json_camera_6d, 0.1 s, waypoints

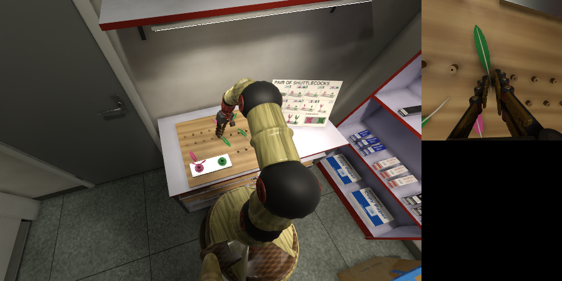R 59 -45 1039, -16 63 76, -87 28 -41, 12. Camera 898, 0 -52 -85
{"arm": {"position": [0.059, -0.045, 1.039], "rotation": [0.472, 0.726, -0.500, -0.867, 0.281, -0.411], "gripper": 0.012}}

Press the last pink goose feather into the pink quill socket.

{"arm": {"position": [0.059, -0.047, 1.036], "rotation": [0.474, 0.724, -0.501, -0.866, 0.279, -0.416], "gripper": 0.012}}
